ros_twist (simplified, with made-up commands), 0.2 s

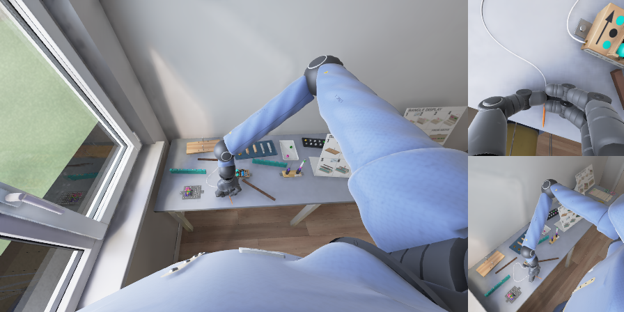R 509 -10 1, 0 0 -100, 29 -96 0, 0, tips 0 -11 158, 15 8 160, -15 8 160. Camera 131 -10 845, 61 -5 -79, -9 -100 0

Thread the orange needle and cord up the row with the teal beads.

twist: {linear: {x: 0.000, y: 0.000, z: 0.000}, angular: {x: 0.00, y: 0.00, z: 0.00}}
gripper: {position: 0.000}
thumb: {thumb_x: 0.000, thumb_y: 0.009, thumb_z: -0.004}
index: {index_x: 0.000, index_y: -0.009, index_z: -0.004}
middle: {middle_x: 0.000, middle_y: -0.007, middle_z: -0.005}
